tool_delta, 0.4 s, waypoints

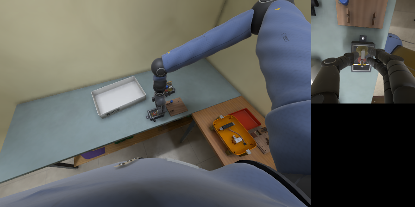R 24 728 424, 1 100 -7, 37 -7 -93, 21, tips 0 -23 176, 15 21 178, -15 21 178. Base. Head 3 57. Camera 1614, 0 84 55, 100 0 0

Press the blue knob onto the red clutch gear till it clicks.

R502502486500500500504t500498501i500502500m500502500 B500500500 E501499
